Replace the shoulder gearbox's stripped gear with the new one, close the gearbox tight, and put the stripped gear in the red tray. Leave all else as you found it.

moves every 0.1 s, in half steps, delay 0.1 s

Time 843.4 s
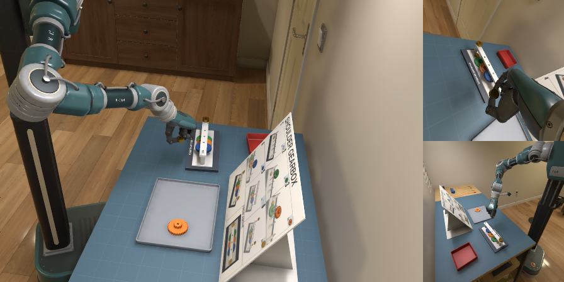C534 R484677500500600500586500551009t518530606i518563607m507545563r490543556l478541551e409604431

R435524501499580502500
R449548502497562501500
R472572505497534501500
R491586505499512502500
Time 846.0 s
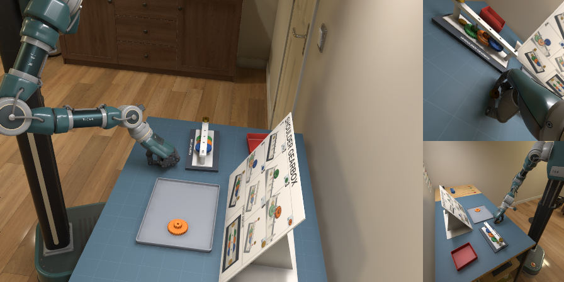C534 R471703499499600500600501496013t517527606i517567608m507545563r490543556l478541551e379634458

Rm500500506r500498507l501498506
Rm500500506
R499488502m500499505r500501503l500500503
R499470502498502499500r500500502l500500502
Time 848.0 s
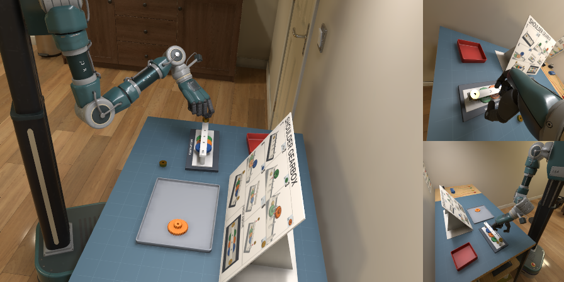C534 R502677542506600500570496429020t516522606i517571608m507544574r490540566l479540559e421654507

R508534517
R499520502
R498504499500500500500
hold
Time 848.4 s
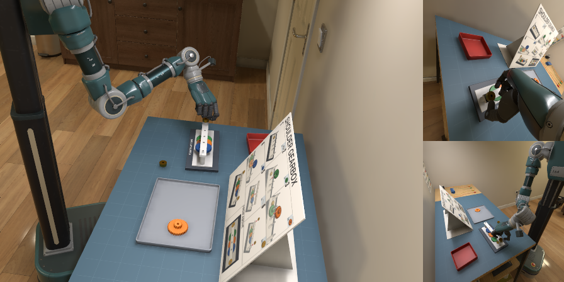C534 R506683548500600500564500423020t516522606i517571608m507544574r490540566l479540559e426652516

hold
R497500503
hold
hold
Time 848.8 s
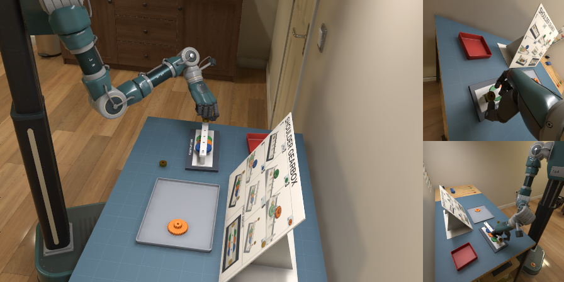C534 R505683548500600500564500423020t516522606i517571608m507544574r490540566l479540559e426652516

R495498502
hold
hold
hold
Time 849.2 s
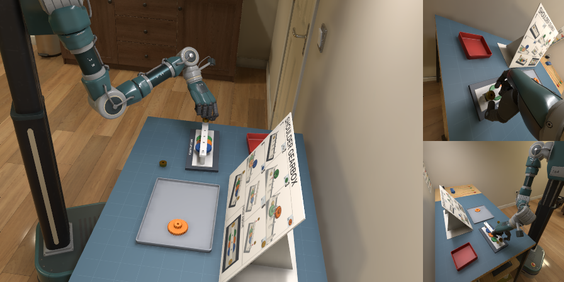C534 R505683548500600500564500423020t516522606i517571608m507544574r490540566l479540559e425652516

R498510499t500502500i500498500
R496520498i500497499
R496522498i500498500
R497516501t500502500i500497499m500500499r500500499
R499508502t501500500i500501500m499500500r500501500
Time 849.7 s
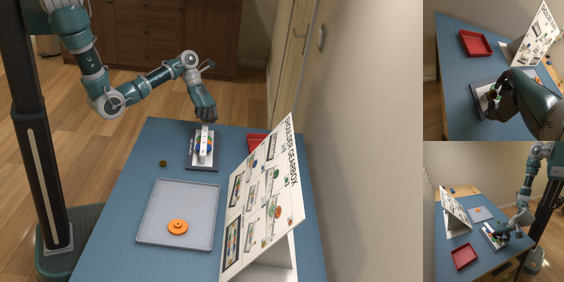C534 R505686548500600500564500423017t517524606i517569607m507544574r490540566l479540559e425653516

Ri500501500
Rt500499500m500500501r500500501
hold
hold
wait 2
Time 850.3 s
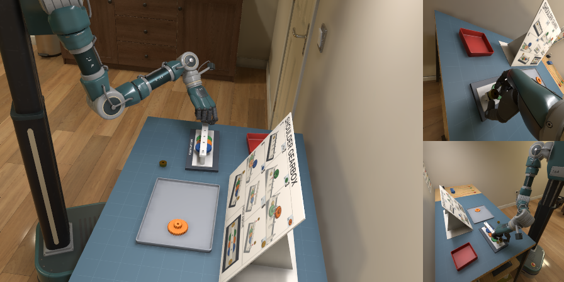C534 R505687548500600500564500423017t517524606i517570607m506544575r490540566l479540559e424653516

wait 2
R498498499t500505500i500495500
hold
Ri501495500
Rt500497500i500495500
Rt500498500i500499500
Rt501504499i501496498m500500498r500500498l500500499
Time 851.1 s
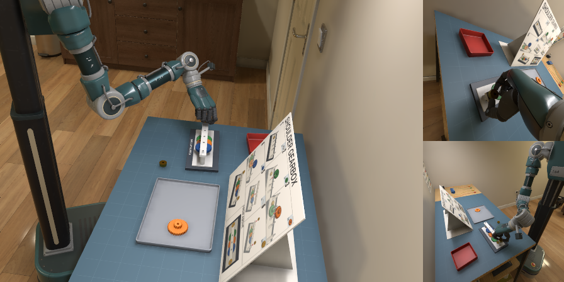C534 R505687548500600500564500423012t517527606i518564608m506544575r490540566l479540559e424653516

Rt501510496i502491495m500500497r500500497l500500497
Rt501511496i502490495m500500497r500500497l501500497
R499500502500484500500t501512496i502488495m500500497r500500497
R499500502500458500500m500500497r500500497l501501498e498502447
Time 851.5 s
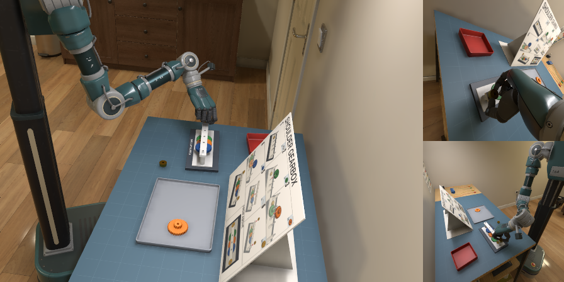C534 R505687547500600500564500423010t517528606i518563607m506544572r490540564l479540557e424653516

R502500501500426500500t501513495i502487494m500500497r500500497l500500498e503498401
R502502501500400500500t502513494i503486493m500500497r500500497l500500498
R502502501500384500500m500500497r500500497l500500498e512476358
R502502501502378501500m500500497l500501498
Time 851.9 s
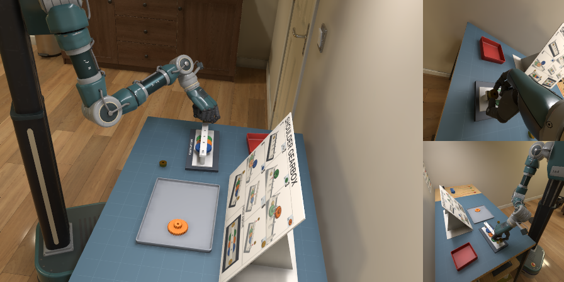C534 R505687548500600500591500458010t516529606i518563608m506544568r490540560l479540554e425652500

R501502503502378501500
R500502504502378501500m500500497r500501498l500501498
R500502504500382500500
R498502504500390500500
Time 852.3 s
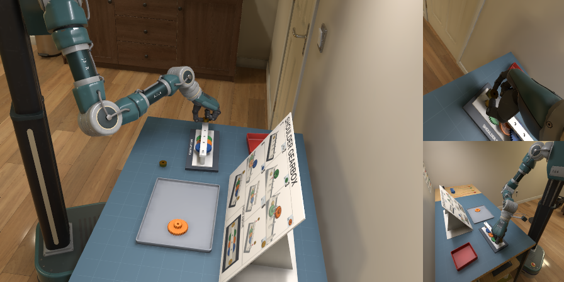C534 R506687548500600500592501540010t516529606i520563608m506544565r490540558l478541552e432642474

R498502504502396501500m500501499r499501499
R498502504502400501500
R498502504502402501500
R498502504499398502500t503513494r500502499e555480534
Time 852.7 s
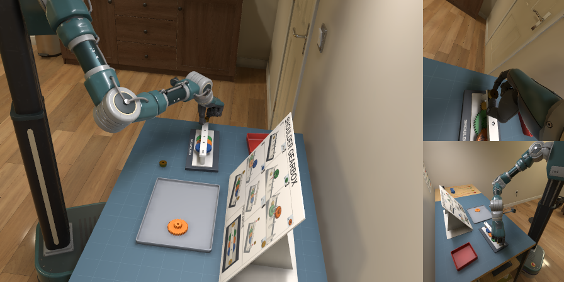C534 R506687548500600500541500591010t516529607i520563608m506545563r490541556l478541551e447627463

R497502503499390502500
R496502505500384500500
R494502504500380500500
R494502504499378502500
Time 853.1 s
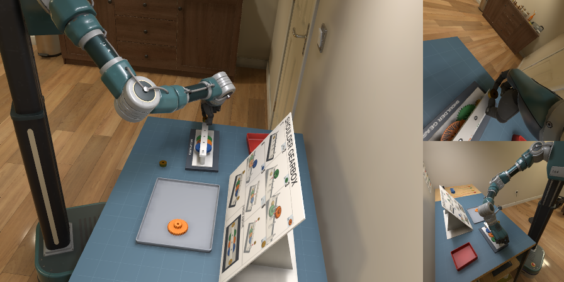C534 R506686549500600500469500595010t518529607i520564608m506545563r490543556l478541551e459624473

R493502501499376502500e567470604
R496502500499402502500
R496500500497446501500
hold
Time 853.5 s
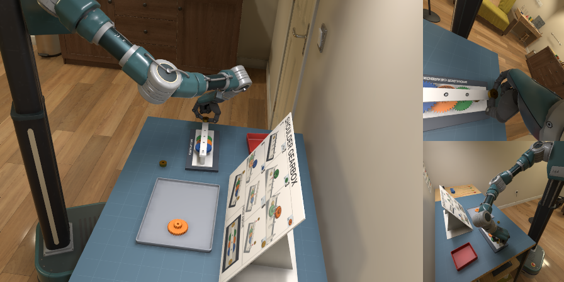C534 R506687549500600501411499545010t518529606i520564608m506545563r490543556l478541551e470619491

hold
R498502499t501510496i500489495
R498502499500502500500t501503499i500496499
R498502499501506498500t501499500i501500500
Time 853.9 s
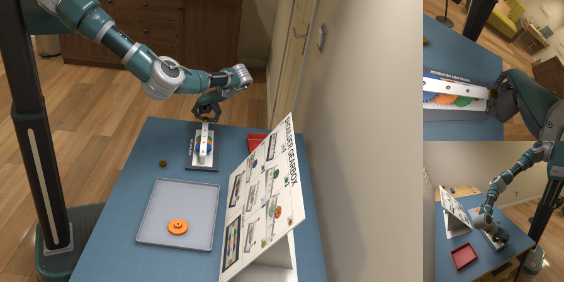C534 R506687549499600500408499538010t518529607i519564608m506545563r490543556l478541551e471619493

R498502499500510500500t501498500i501501500
R498500499500522500500t500497500i500502500
R500500500500538500500t500497500i500502500
R500498500501562498500t499497500i500504500
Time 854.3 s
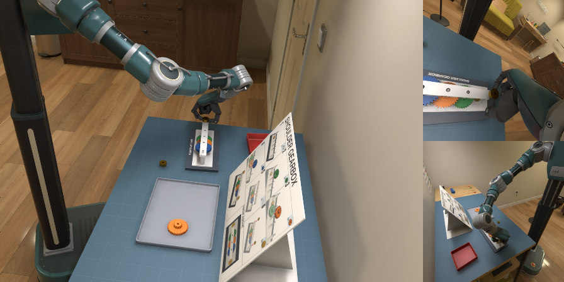C534 R506687549499600500411499545013t518527607i519566608m506545563r490543556l478541551e470619491

R497498501500580500500e466512431
R498498499500596500500i499502500m500499504r500499502l500499502
R498498499500606500500m500498507r500498506l500498505
R498498499501610498500i498500500m500499508r500499504l500499504
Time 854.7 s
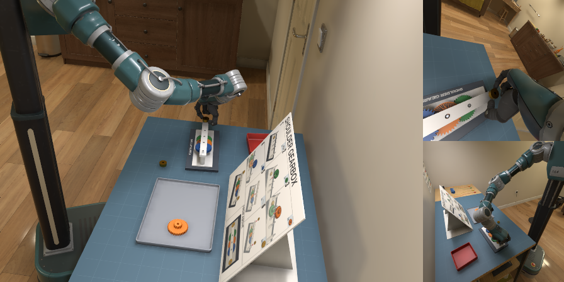C534 R506687549499600499445500583018t517524607i519569608m506544563r490543556l478541551e464622479

R498498499501610498500m500500506r500497504
R497498501501608498500m500501504r500498504l501500502e428530454
R497498503503606499500m500500503e407566489
R495500502501608498500e399582514
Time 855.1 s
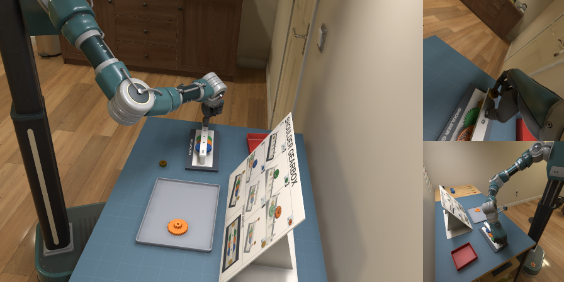C534 R507687548499600499517501599017t517524607i517569608m506543572r490539562l478540556e452625465

R496500498499608497500r500500502l500500502
R498498499499610497500e416574556
R498498499499612497500r500501501l500500502
R496500500498614499500r500501501
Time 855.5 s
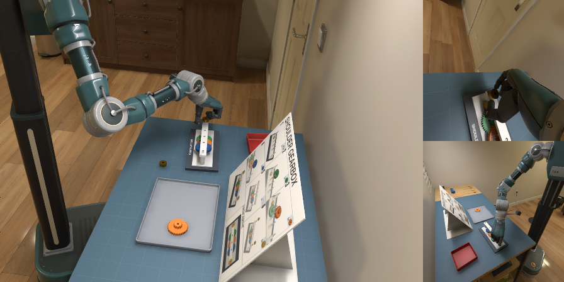C534 R506687548499600500579500562017t517524607i517569608m506543574r490539565l478540558e434640470

R496500500498614499500
R495500502498614499500e466542627
R495500502496614500500e511518598
R495498502496614500500e543502583
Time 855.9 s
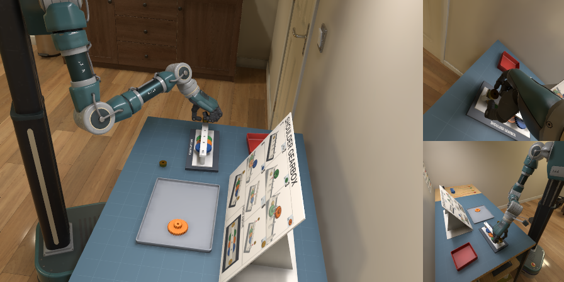C534 R506687548499600502599501488017t517524607i517569608m506543574r490540566l478540559e422652493

R497496501496612498500
R497496503498582499500e523496584
R493498506497540501500
hold
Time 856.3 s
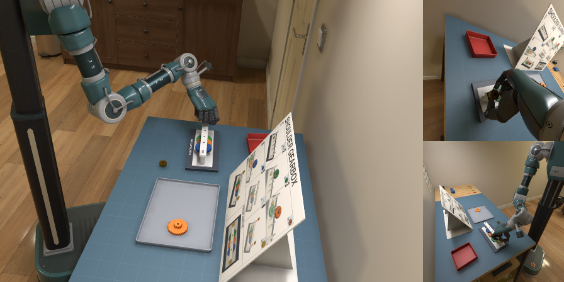C534 R505687548500600501568501426017t517524607i517569608m506543574r490540566l478540559e427652510

hold
hold
Rt500504500i500496500
Rt500505500i500495500
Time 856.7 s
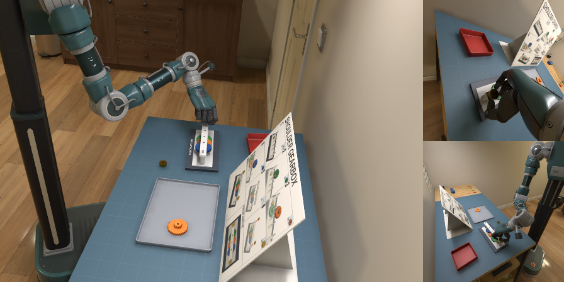C534 R505687547500600500564500423017t517524607i517569608m506543574r490540566l478540559e428652511

Ri500495500
Rt500503500i501494500
Rt499497499i500499499
Rt500501498i501496497m500500499r500500499
R497498501t500505497i501493496m500500497r500500497l500500498
Rt501506498l501500497
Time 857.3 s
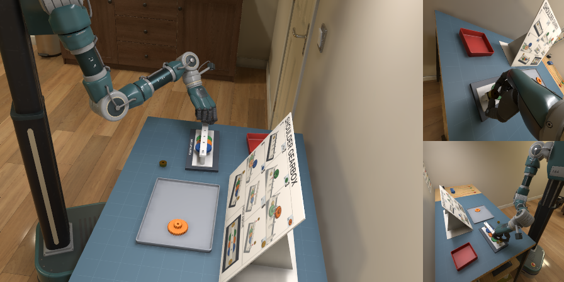C534 R505687548499600500564500423011t517527606i518564608m506543574r490540566l478540559e428652512

R497498501501492498500t501505499i501493498m500500497r500500497
R499498502501468498500t501506498i501492497m500500497r500500497l501501498
R500498500500438500500m500500497r500500497l500500498
R502498501500408500500m500500497r500500497l500500498e500492392
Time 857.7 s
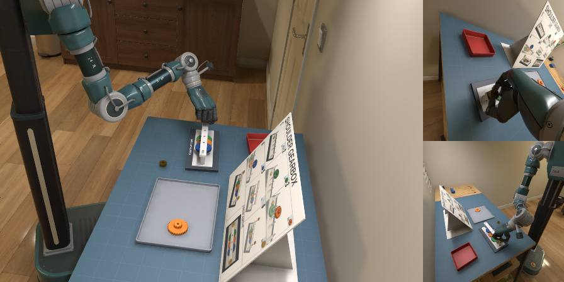C534 R505687548500600500570500429008t518529606i518563608m506543570r490540562l479540556e427652509

R502500501500388500500i502491496m500500497r500500497l500500498
R502500501500378500500t500507497m500500497l500501498
R502500501500378500500i502490495m500500497r500501498l500501498e535442365
R500498504502378501500m500501498l500501498
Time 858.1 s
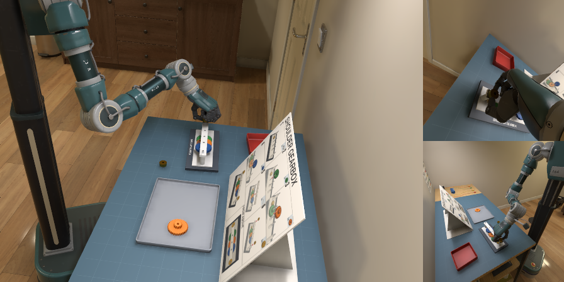C534 R506687547499600499600501503008t518530606i518563608m507543565r490540559l479541553e431645479

R500498504502380501500m500501498r500501498
R500498504502390501500m500501499r499501499l500501499
R500498504502398501500
R498498504504404502500r500502499
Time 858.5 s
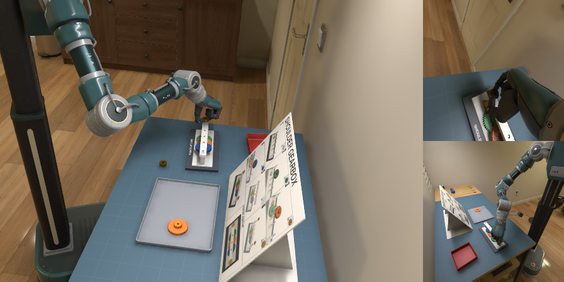C534 R506687548500600499568501574008t518530606i518562608m507544563r490541557l478542551e444630463

R498498504504406502500
R498500504502406501500
R498500504500398500500
R498498504500392500500
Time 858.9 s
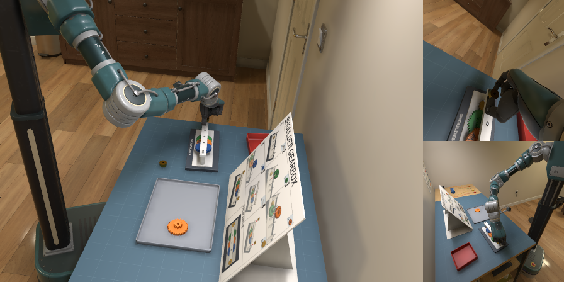C534 R506687548500600499517501599008t518530606i518562608m507545563r490543556l478542551e453623464

R496498505502384501500
R496500505501380503500
R494500504499378502500
R495498502497382501500e559470601
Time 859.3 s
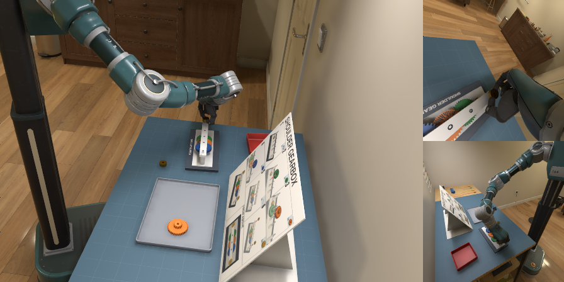C534 R506687549500600501443500582008t519530606i518563608m507545563r490543556l478542551e464621479

R496498500497420501500
R497498501497464501500
hold
hold
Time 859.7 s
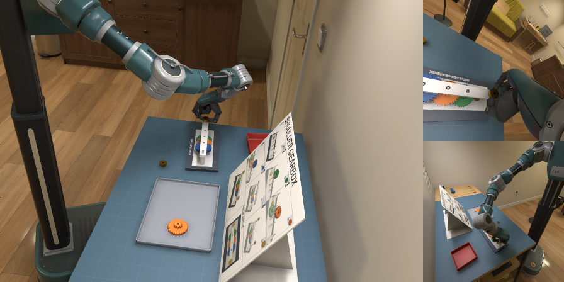C534 R506687549500600501408500539008t519530606i518563608m507545563r490543556l478542551e472617492

Rt498506497i501492496
R498498499500502500500t500502499i501497499
R497498501500504500500t500499500i501500500
R497498501500510500500t500498500i500501500
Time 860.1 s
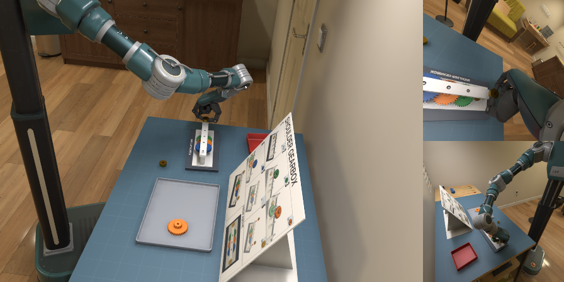C534 R506687549500600500408500539009t518530606i518563608m507545563r490543556l478542551e472617492

R497500501500522500500t500498500
R498500499500538500500t500497500i499502500
R498500499500560500500t499495500i499505499m500500501r500500501l500500501e478506449
R498500499500580500500i499505499m500499505r500498504l501498503
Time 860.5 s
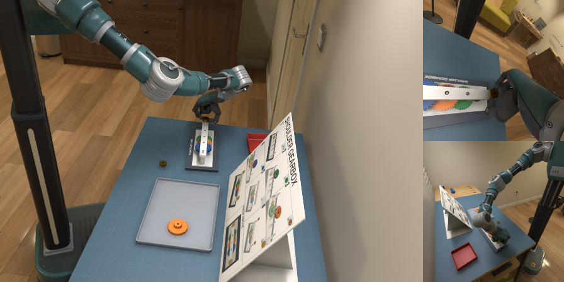C534 R506687549500600500415499552012t519528606i518565608m507545563r490543556l478542551e470618489

R499500497500598500500t499498500m500500506r500499503l501497504
R499498497500606500500t499500500i500501500m500500506r500498506l500499504
R498498499501608498500m500500506r500500504l500500503
R497498501501604498500i500499500r499500504l500500503
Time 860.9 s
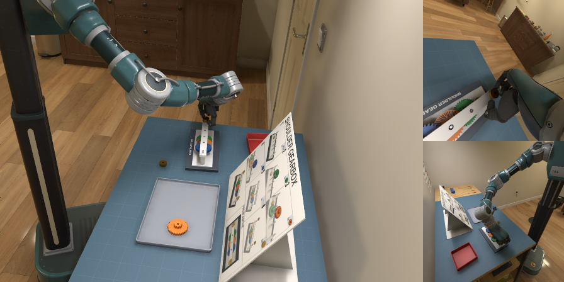C534 R506687548499600499462500592018t517524606i517570607m506544569r490541560l479540555e462620474

R497498501501598498500m500500503r500500502
R498498499501592498500r500500502l500500502e455510462
R496500500501588498500
R496500500501588498500r500499501l500500501
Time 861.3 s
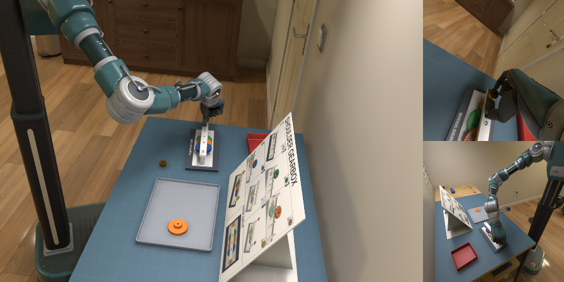C534 R507687548499600500536501593017t517524606i517569607m506544574r490541565l478540559e451622461

R495500502501590498500r500499501
R496500500500596500500l501499501
R496500500498606499500
R497498501498612499500
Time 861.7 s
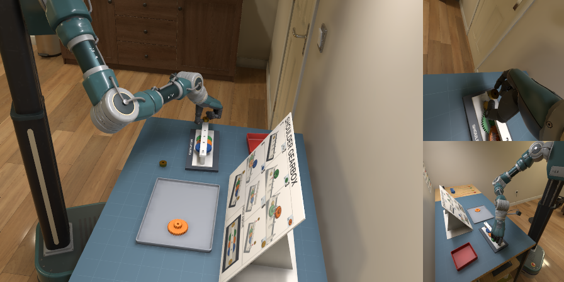C534 R506687548499600501579500561017t517524606i517569607m506544574r490540566l478539559e443630463

R496498500498614499500
R496500500496614498500
R494500500496614498500
R493500501496614500500e492536631
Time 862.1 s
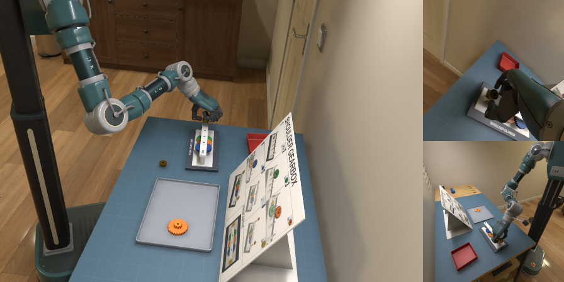C534 R506687547499600501599501488017t517524606i517569607m506544574r490540566l479539560e433645482

R494500504497612501500
R496500505497582501500
R494500504497540501500
hold
